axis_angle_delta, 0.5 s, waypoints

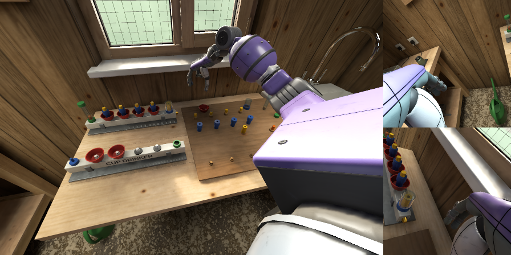R 548 -485 176, 0 0 -100, 98 18 0, 70, tips 15 5 125, 24 89 125, 7 89 125, -10 40 66. L 399 361 341, 0 0 -100, -100 0 0, 96, tips 15 12 123, 21 -106 124, 4 -106 125, -13 -107 122. Base. Head -44 44. Camera 146 -57 475, 52 -50 -70, -69 -72 0

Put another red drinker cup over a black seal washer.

right position: 0.1 -4.7 -10.0; rotation: -0.75 -0.22 0.62 0.3; gripper: 6.9; thumb: 0.0 0.1 0.0; index: 0.0 0.0 0.0; middle: 0.0 0.0 0.0; ring: 0.0 0.0 0.0
left position: 0.0 0.0 0.0; rotation: 0.97 -0.23 -0.04 0.1
base: 0.0 0.0 0.0
head: 0.7 -0.1
